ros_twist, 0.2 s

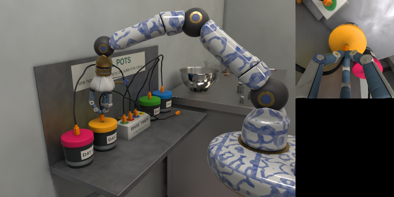R 632 153 158, 16 -2 -99, -38 92 -8, 1, tips 0 -10 146, 6 4 147, -5 7 145. Base. Camera 1 855 484, 49 -82 -29, -86 -51 -2

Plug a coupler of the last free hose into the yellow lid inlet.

twist: {linear: {x: -0.007, y: 0.000, z: -0.032}, angular: {x: 0.00, y: 0.00, z: 0.00}}
gripper: {position: 0.000}
thumb: {thumb_x: 0.000, thumb_y: -0.042, thumb_z: 0.026}
index: {index_x: 0.050, index_y: 0.029, index_z: 0.045}
middle: {middle_x: -0.050, middle_y: 0.028, middle_z: 0.041}
cmd_vel: {linear: {x: 0.000, y: 0.000}, angular: {z: 0.00}}
